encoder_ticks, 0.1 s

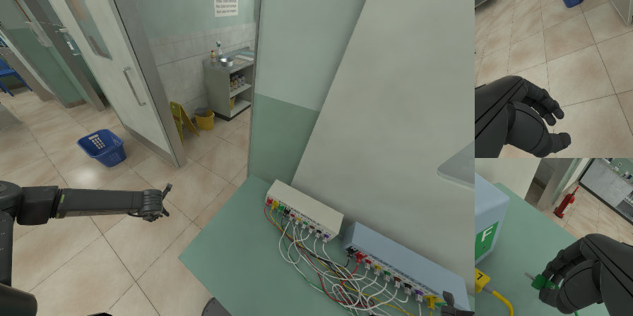R joints 11 76 -96 68 -145 35 1, 85 -682 49, 11 -12 -99, -58 -82 3, 8, tips 12 28 104, 20 48 105, 6 49 105, -9 36 47, -18 35 43. L joints 82 57 -128 109 -135 64 -26, 432 310 172, 9 -29 -95, -25 -93 26, 17, tips 13 -24 105, 20 -54 105, 5 -54 105, -8 -33 56, -18 -33 50. Torso joints 920. Base. Camera 133 -1 813, 70 0 -71, 1 -100 0
2168,2917,954,2819,403,2442,2062,8,12,28,104,20,48,105,6,49,105,-9,36,47,-18,35,43,2984,2694,595,3290,507,2780,1748,17,13,-24,105,20,-54,105,5,-54,105,-8,-33,56,-18,-33,50,920,0,0,2048

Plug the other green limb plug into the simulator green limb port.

2204,2879,960,2726,506,2433,1943,0,15,44,98,18,38,102,5,41,101,-9,35,47,-18,35,43,2984,2693,595,3290,507,2780,1748,17,13,-24,105,20,-54,105,5,-54,105,-9,-33,56,-18,-33,50,920,0,0,2048
